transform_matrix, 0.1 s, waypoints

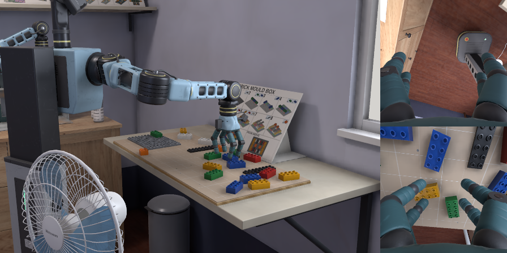R 258 -590 85, 1 1 -100, -33 -94 -1, 52, tips 19 -34 131, 19 34 131, -19 34 131, -19 -35 131. L 285 419 299, 0 0 -100, 0 -100 0, 112, tips 19 66 131, 19 -66 131, -19 -66 131, -19 66 131. Base. Camera -1062 -1314 510, 81 54 -22, 55 -83 -1
right matrix: 0.945 -0.327 0.006 0.258 -0.327 -0.945 0.010 -0.590 0.002 -0.011 -1.000 0.085; gripper: 0.052; thumb: 0.019 -0.034 0.131; index: 0.019 0.034 0.131; middle: -0.019 0.034 0.131; ring: -0.019 -0.035 0.131
left matrix: 1.000 0.001 0.001 0.285 0.001 -1.000 0.000 0.419 0.001 0.000 -1.000 0.299; gripper: 0.112; thumb: 0.019 0.066 0.131; index: 0.019 -0.066 0.131; middle: -0.019 -0.066 0.131; ring: -0.019 0.066 0.131
base: 0.000 0.000 0.000

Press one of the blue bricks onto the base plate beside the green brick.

right matrix: 0.863 -0.506 -0.001 0.223 -0.506 -0.863 0.005 -0.661 -0.003 -0.004 -1.000 0.083; thumb: 0.019 -0.035 0.130; index: 0.019 0.035 0.130; middle: -0.019 0.035 0.131
left matrix: 1.000 0.002 -0.001 0.285 0.002 -1.000 0.001 0.419 -0.001 -0.001 -1.000 0.299
